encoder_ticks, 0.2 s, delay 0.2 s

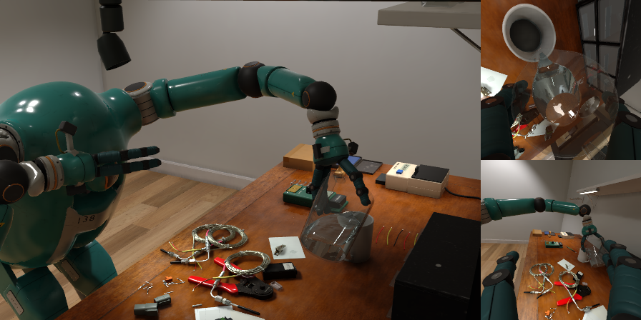R joints 47 49 31 134 113 -69 63, 403 -157 1055, 28 96 -7, 94 -25 22, 126, tips 0 -75 146, 12 74 147, -12 74 147. L joints 127 57 -85 68 -76 63 13, 723 127 912, 37 -31 -88, 82 -35 46, 113, tips 0 73 145, 12 -58 148, -12 -57 148. Torso joints 329. Camera 1076 -882 1402, -48 81 -35, 86 51 -1
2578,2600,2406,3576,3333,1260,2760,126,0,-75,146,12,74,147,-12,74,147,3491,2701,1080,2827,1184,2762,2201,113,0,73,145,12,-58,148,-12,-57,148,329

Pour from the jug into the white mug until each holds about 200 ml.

2577,2600,2407,3576,3333,1260,2760,126,0,-75,146,12,74,147,-12,74,147,3476,2716,1101,2822,1213,2756,2181,98,0,54,150,12,-33,150,-12,-28,147,330
